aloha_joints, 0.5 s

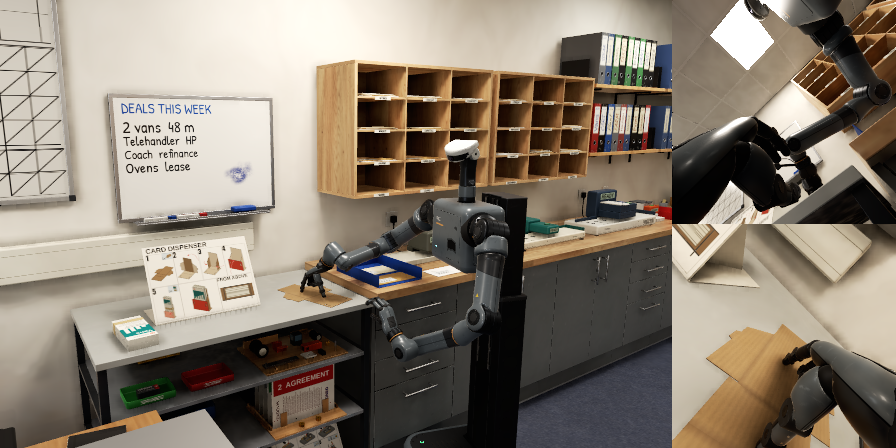R joints 20 53 -36 105 17 -91 94, 570 -359 894, 0 -1 -100, 56 -83 1, 71, tips 17 -13 122, 29 106 123, 6 44 75, -13 40 67. L joints 13 27 -74 81 23 66 0, 384 -94 890, 39 -92 0, 0 0 -100, 39, tips 17 -19 124, 26 -74 125, 6 -75 124, -15 -75 121. Torso joints 699. Base. Camera 1040 1784 1614, -25 -95 -19, -97 26 0
[0.228, 0.465, -1.293, 1.422, 0.397, 1.156, -0.007, 0.41, 0.017, -0.019, 0.124, 0.026, -0.074, 0.125, 0.006, -0.075, 0.124, -0.015, -0.075, 0.121, 0.356, 0.927, -0.624, 1.826, 0.303, -1.595, 1.648, 0.74, 0.017, -0.013, 0.122, 0.029, 0.106, 0.123, 0.006, 0.044, 0.075, -0.013, 0.040, 0.067, 0.699, 0.000, 0.000, 0.000]

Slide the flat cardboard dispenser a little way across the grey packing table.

[0.229, 0.464, -1.293, 1.421, 0.398, 1.156, -0.006, 0.41, 0.016, -0.019, 0.124, 0.026, -0.075, 0.125, 0.006, -0.075, 0.124, -0.015, -0.076, 0.121, 0.333, 0.836, -0.708, 1.974, 0.205, -1.732, 1.720, 0.74, 0.017, -0.013, 0.122, 0.029, 0.105, 0.123, 0.006, 0.044, 0.075, -0.013, 0.039, 0.068, 0.698, 0.000, 0.000, 0.000]
